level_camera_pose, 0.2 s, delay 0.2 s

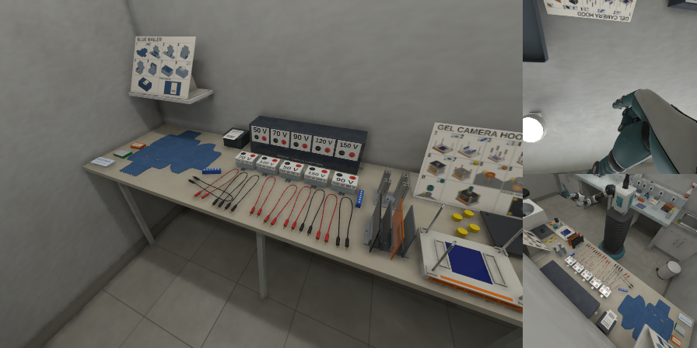R 584 168 211, 59 -78 22, 1 27 96, 72, tips 15 -12 123, 15 106 124, 6 44 75, -10 41 66, -21 39 60. Base. Head 23 33. Camera 619, -2 59 81, 100 3 0
R646542303559422522501527596072t500500500i500500500m500500500r500500500l500500500 B500500500 E500500

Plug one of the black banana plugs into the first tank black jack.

R619559314500418558532555577071
